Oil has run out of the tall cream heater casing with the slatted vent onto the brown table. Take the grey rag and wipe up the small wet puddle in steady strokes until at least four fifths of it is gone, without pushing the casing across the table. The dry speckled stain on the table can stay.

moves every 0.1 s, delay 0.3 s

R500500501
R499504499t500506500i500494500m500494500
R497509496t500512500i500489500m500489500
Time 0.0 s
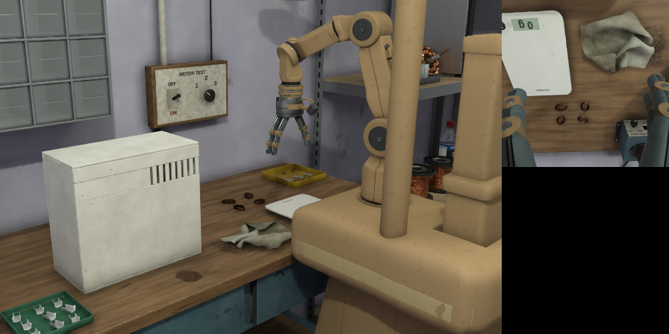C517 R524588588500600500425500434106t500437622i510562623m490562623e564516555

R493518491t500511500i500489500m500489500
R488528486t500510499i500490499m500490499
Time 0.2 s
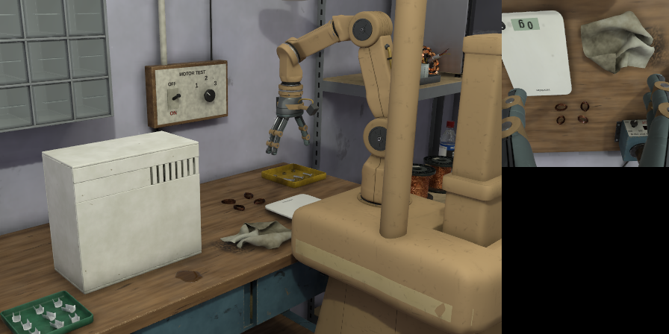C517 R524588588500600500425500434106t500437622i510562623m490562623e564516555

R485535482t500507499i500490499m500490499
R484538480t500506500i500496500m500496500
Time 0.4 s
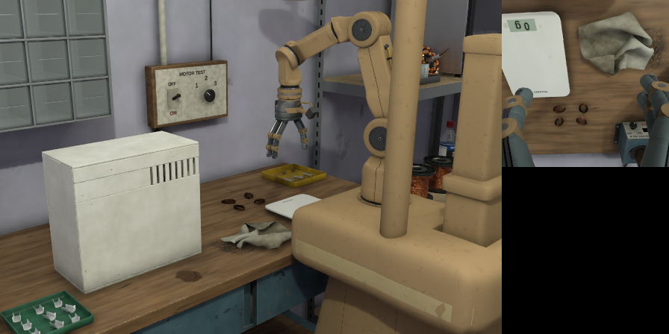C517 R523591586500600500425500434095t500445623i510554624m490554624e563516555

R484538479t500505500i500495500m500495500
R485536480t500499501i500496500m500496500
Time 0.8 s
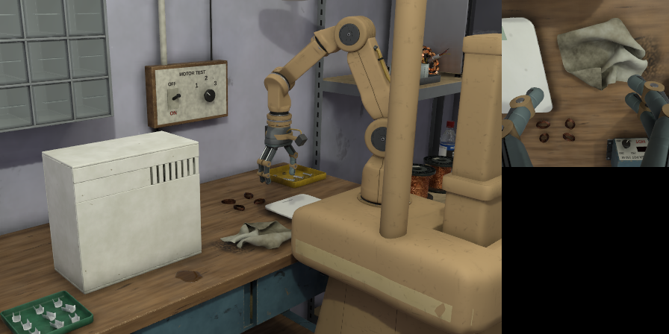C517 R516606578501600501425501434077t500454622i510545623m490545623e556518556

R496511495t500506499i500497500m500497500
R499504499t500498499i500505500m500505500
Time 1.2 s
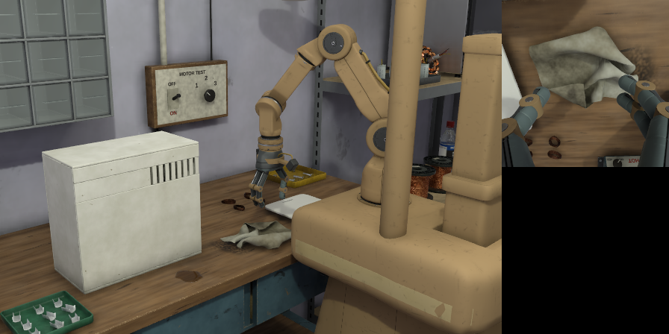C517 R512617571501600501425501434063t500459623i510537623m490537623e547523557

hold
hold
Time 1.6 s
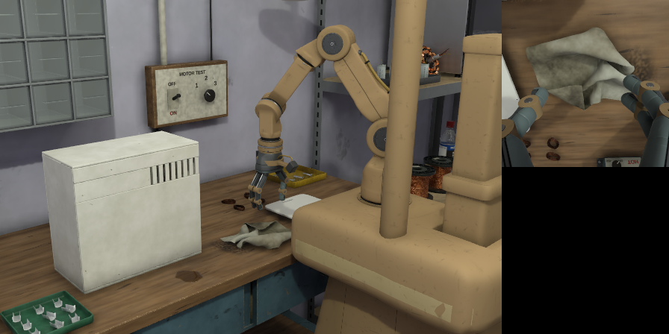C517 R511618571500600500425500434069t500457622i510541623m490541623e546523557

hold
hold
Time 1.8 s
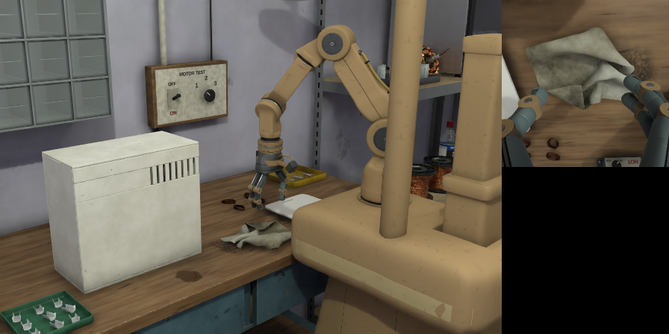C517 R511618571500600500425500434070t500457622i510541623m490541623e546523557

Rt500501500i500499500m500499500
R499505503
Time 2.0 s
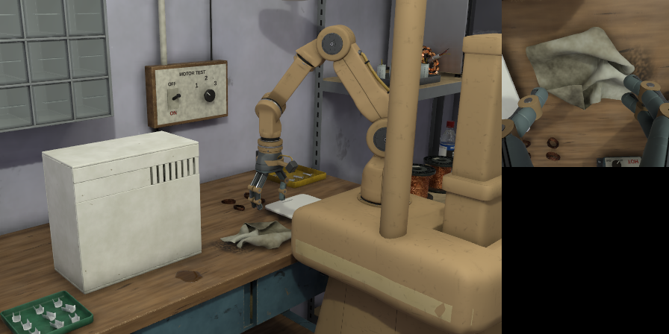C517 R511618571500600500425500434070t500457622i510541623m490541623e546523557

R496513506t500504500i500498500m500498500
R492522509i500498500m500498500
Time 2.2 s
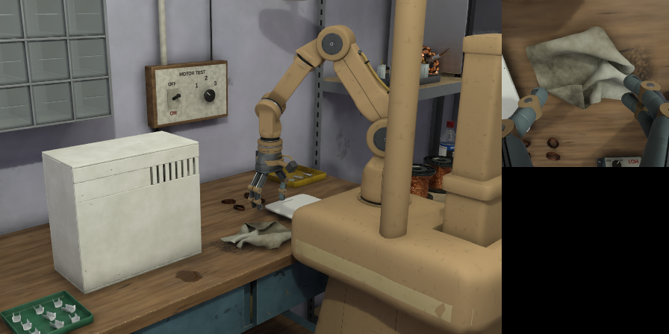C517 R511618571500600500425500434070t500457622i510541623m490541623e546523557

R490529511t500511500i500492500m500492500
R491531510t500503500i500496500m500496500
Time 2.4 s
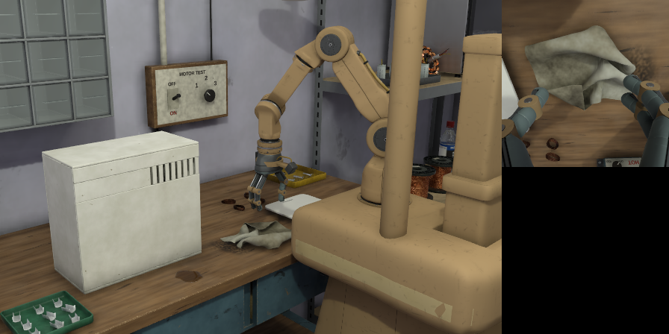C517 R511620572500600500425500434068t500458622i510541623m490541623e545524558

R494529508t500501500i500497500m500497500
R497526505t500499500
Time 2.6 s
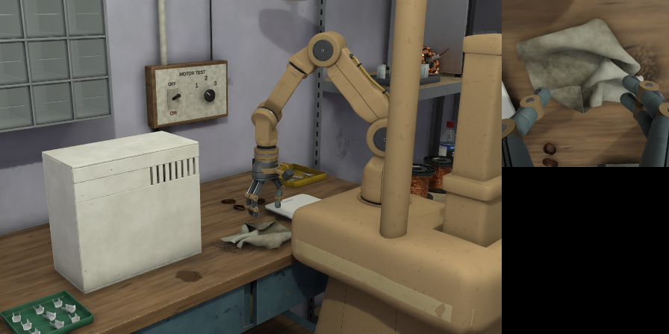C517 R509624573500600500425500434065t500460622i510540623m490540623e542527560

R498524503
R499520502i500499500m500499500
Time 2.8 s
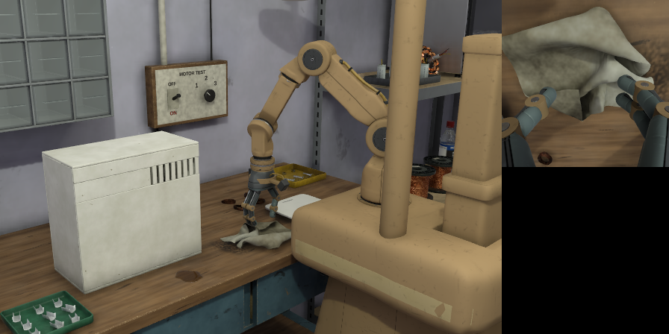C517 R507631575501600500425500434056t500465622i510536623m490536623e537532562

R500516501
R501509500
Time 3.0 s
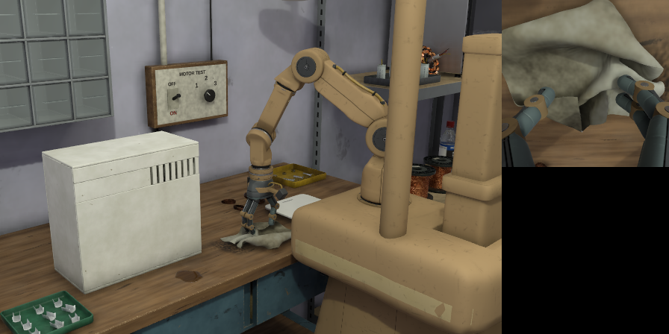C517 R506637576501600500425500434057t500464622i510536623m490536623e534536564

hold
R501503501
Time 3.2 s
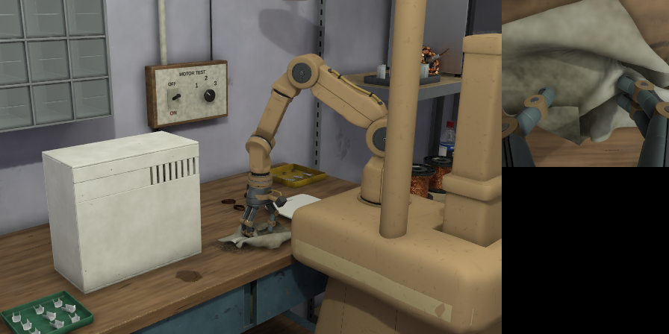C517 R506642577500600500425500434057t500464622i510535623m490535623e531539565

hold
Rt500503500i500497501m500497500
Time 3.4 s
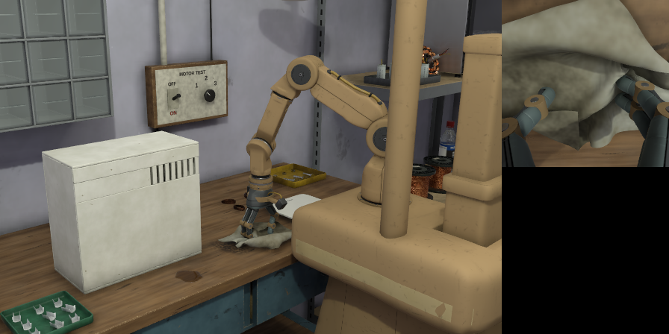C517 R506643576499600500425499434056t500464622i510535622m490535623e531540566

Rt500505500i500495501m500495500
hold
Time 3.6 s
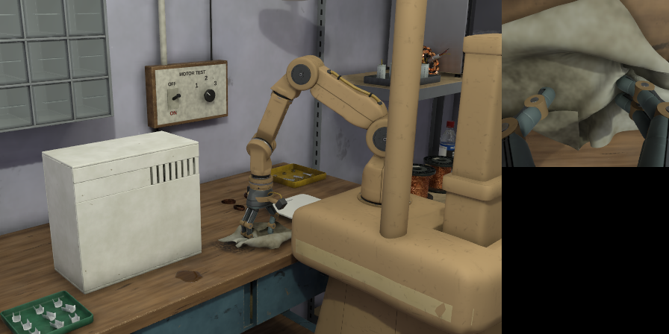C517 R506643576499600500425499434056t500464622i510535622m490535623e531540566

Rt500505500m500495500
Rt500505500i500495501m500495500
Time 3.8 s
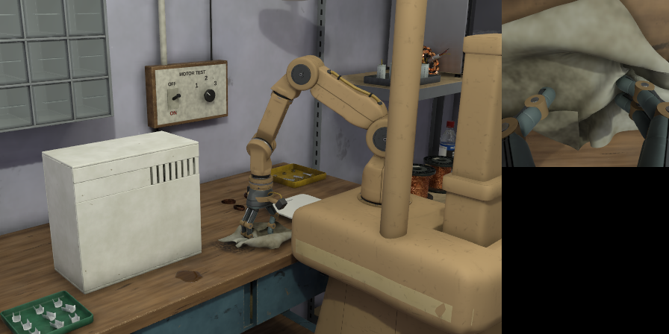C517 R506643576499600500425499434055t500465622i510535622m490534623e531540566

Rt500505500m500495500
Rt500505500i500500501m500495500
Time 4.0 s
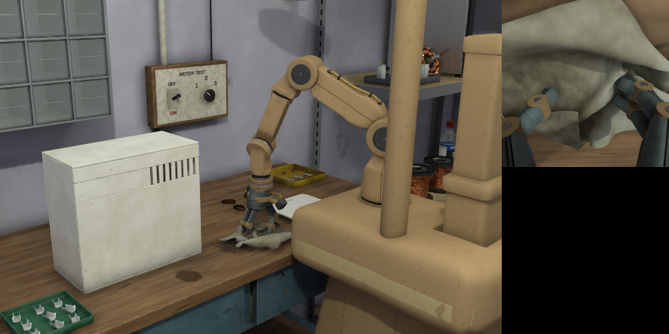C517 R506643576499600500425499434051t500468622i510534623m490531623e531540566

Rt500505500m500495500
Rt500505500m500495500
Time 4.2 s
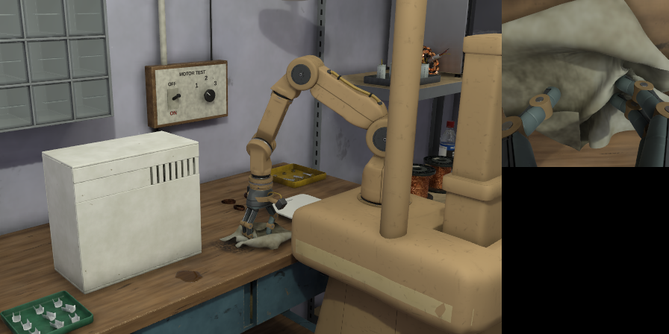C517 R506643576499600500425499434047t500470622i510534623m490529623e531540566

Rt500505500m500495500
Rt500505500m500495500
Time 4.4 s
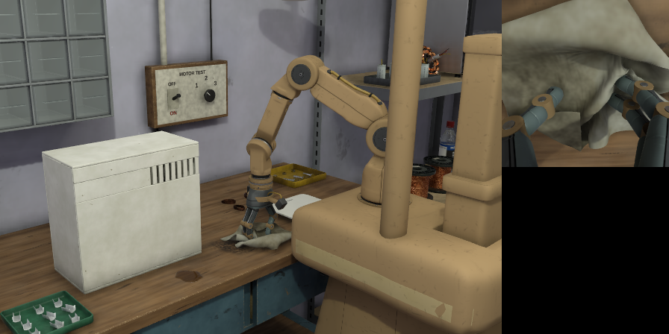C517 R506643576499600500425499434045t500472622i510534623m490527623e531540566

Rt500505500m500495500
Rt500505500m500495500
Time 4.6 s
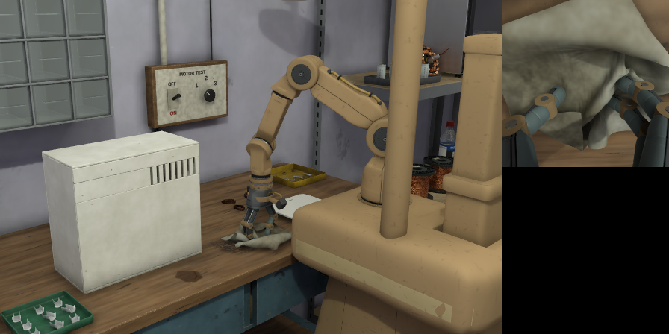C517 R506643576499600500425499434041t500474622i510535623m490525623e531540566

Rt500505500m500495500
Rt500505500m500495500
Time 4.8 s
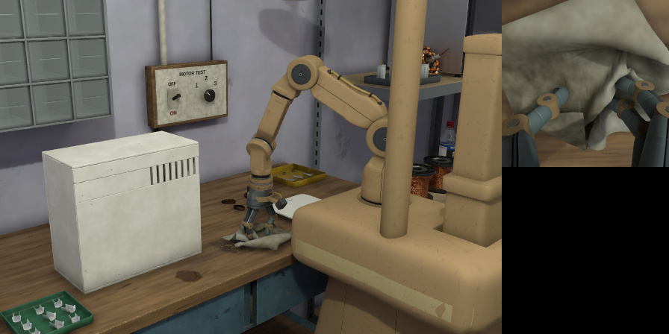C517 R506643576499600500425499434036t500477622i510535623m490521623e531540566

Rt500505500m500494500
Rt500505500m500494500
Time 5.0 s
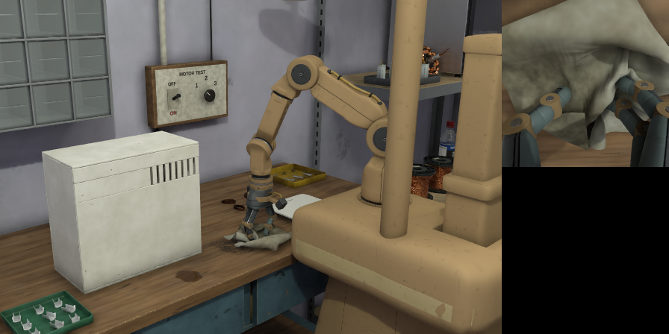C517 R506643576499600500425499434034t500479622i510535623m490520623e531540566

Rt500505500m500494500
Rt500505500m500494500
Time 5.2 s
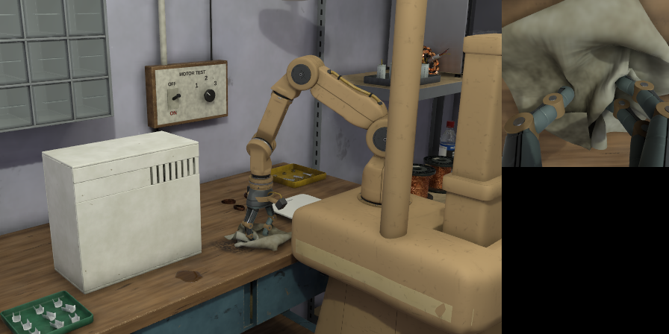C517 R506643576499600500425499434029t500483622i510534623m490518623e531540566

Rt500505500m500494500
Rt500505500m500499499
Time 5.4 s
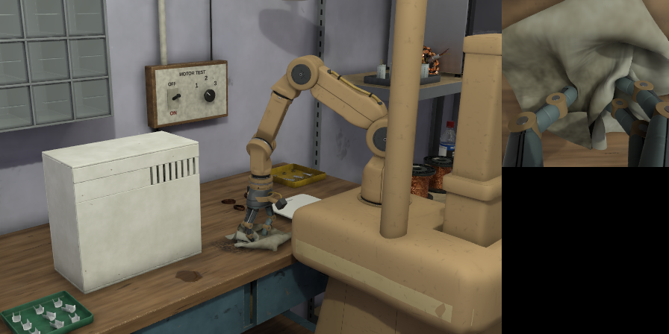C517 R506643576499600500425499434025t500486622i510534623m490515624e531540566

Rt500505500
Rt500505500
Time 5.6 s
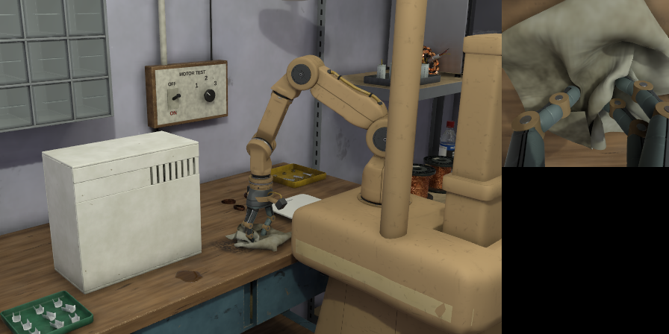C517 R506643576499600500425499434022t500488622i510534623m490514624e531540566

Rt500505500
Rt500505500
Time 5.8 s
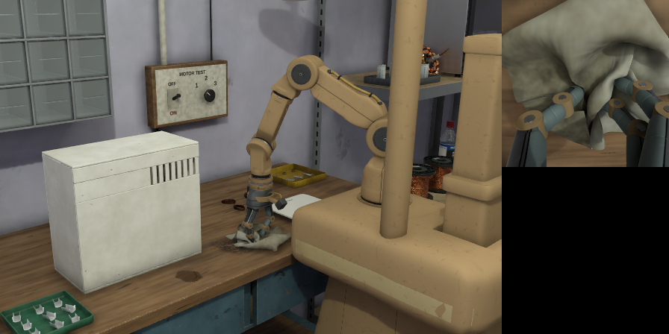C517 R506643576499600500425499434018t500492622i510534623m490514623e531540565

Rt500505500
Rt500505497i500494500m500495499
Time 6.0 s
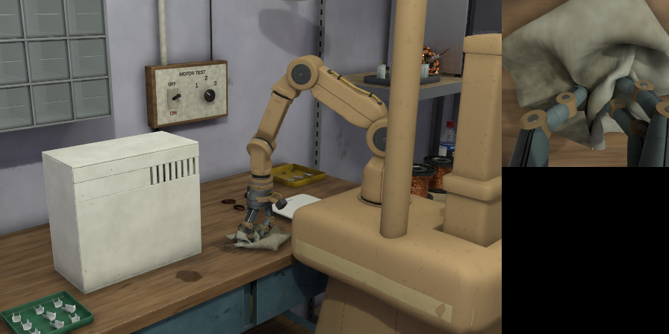C517 R506643576499600500425499434016t500494622i510534623m490514623e531540566

Rt500515490i500484498m500486495
Rt500523482i500475495m500478490
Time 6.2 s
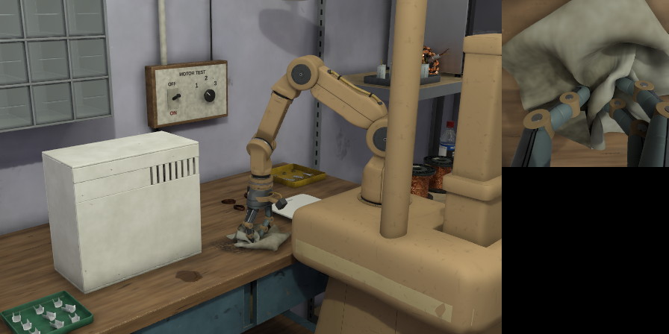C517 R506643576499600500425499434012t500498622i510534623m490514623e531540566

Rt500523482i500475494m500477488
Rt500521484i500483496m500476489
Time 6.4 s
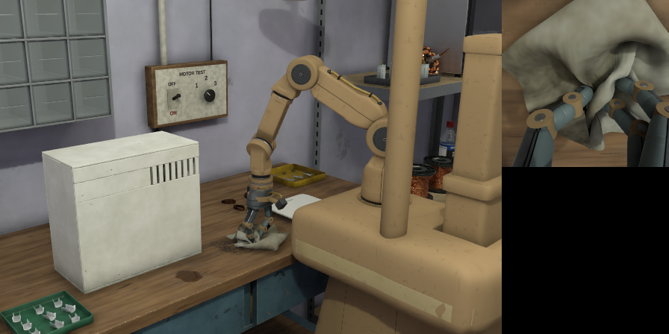C517 R506643576499600500425499434010t500500622i510534623m490513623e531540566

hold
hold
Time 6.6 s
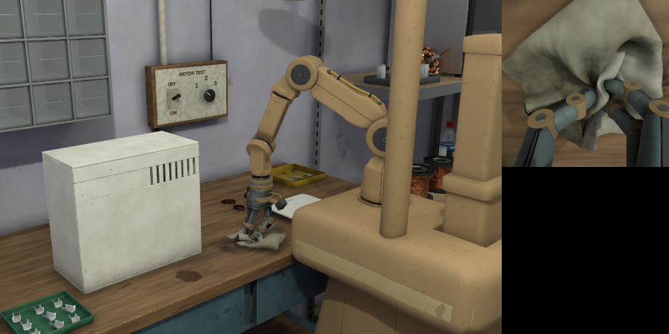C517 R506643576499600500425499434000t500505618i510519620m490512622e531540566

Rt500521484m500474488
Ri500489496
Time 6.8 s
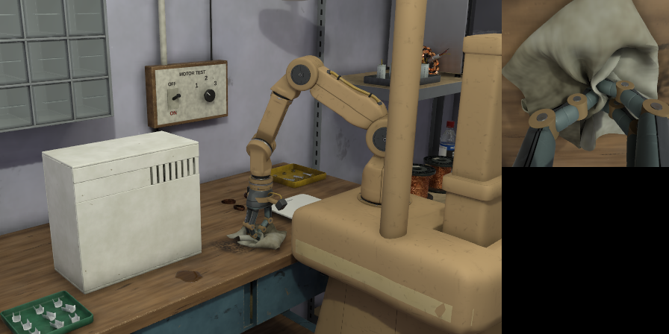C517 R506643576500600500425500434000t500505618i510516620m490512622e531540566

hold
hold
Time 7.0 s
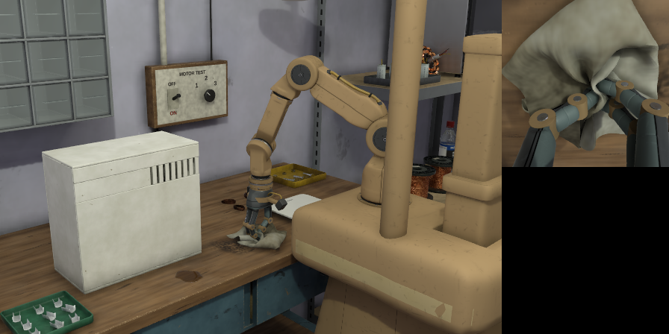C517 R506643576500600500425500434000t500505618i510516620m490512622e531540565

hold
hold
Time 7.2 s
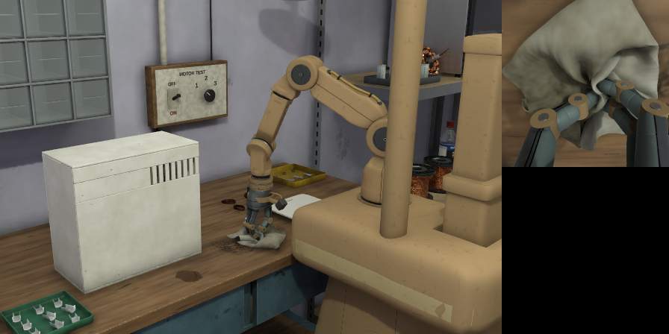C517 R506643576500600500425500434000t500506618i510516621m490513622e531540565

hold
R500496499
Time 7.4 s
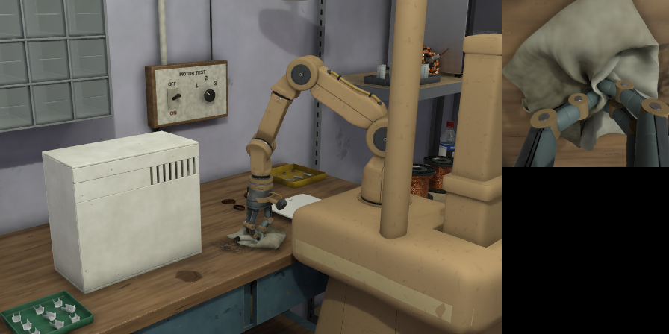C517 R506643576500600500425500434000t500506618i510516621m490513623e531540565

R499489497m500473488
R497477495
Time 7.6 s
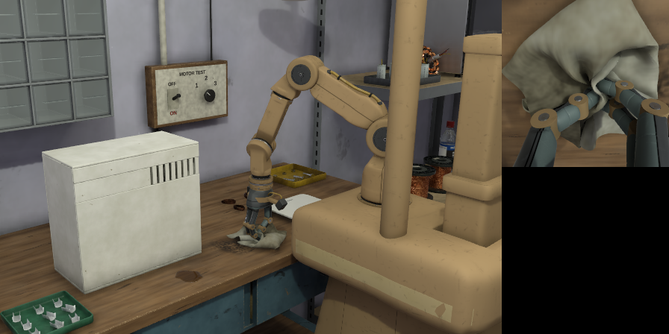C517 R506643576500600500425500434000t500506618i510516621m490513623e531540565

R496467491t500521483i500489496m500473487
R493463486
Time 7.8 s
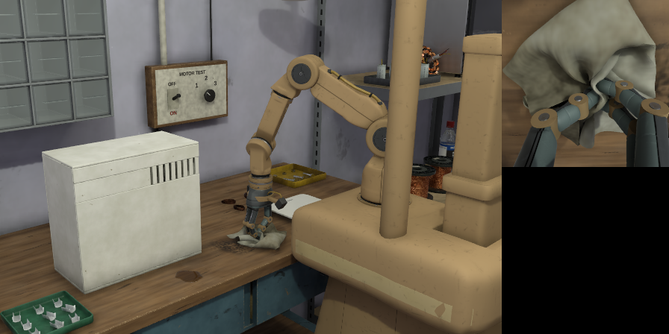C517 R506642576500600500425500434000t500506619i510516621m490513623e531540565

R491463482499500500500i500489496m500473487
R488467476498500502500
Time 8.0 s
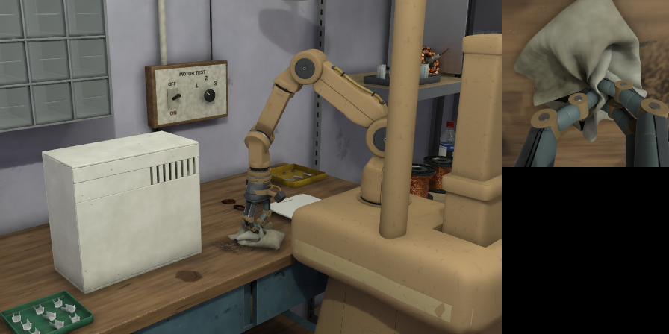C517 R505636574500600500425500434000t500506619i510515621m490512623e533537563

R485473470496500504500
R482480465495500505500
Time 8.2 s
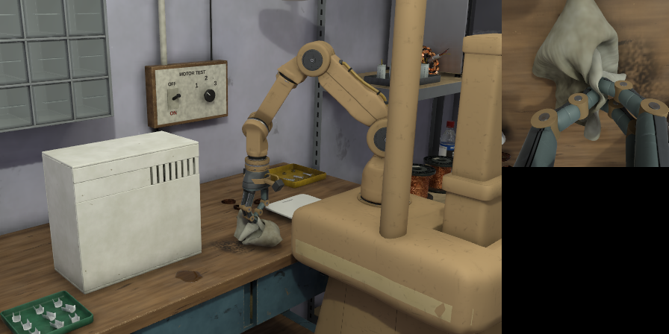C517 R503628571500600501425500434000t500506619i510515620m490512623e536532560

R481486462494500506500
R481492463494500506500
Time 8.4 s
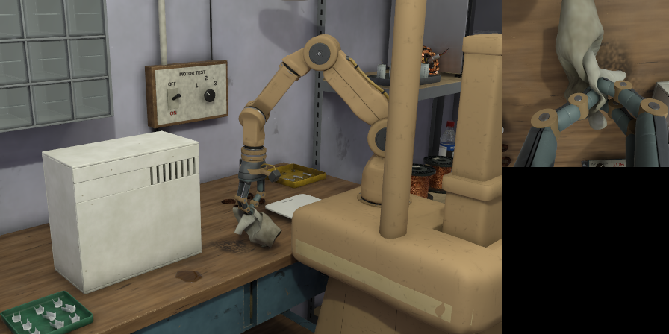C517 R501622567499600500425499434000t500506619i510515620m490512623e539528556

R483496467494500505500i500489496
R487498475495500504500
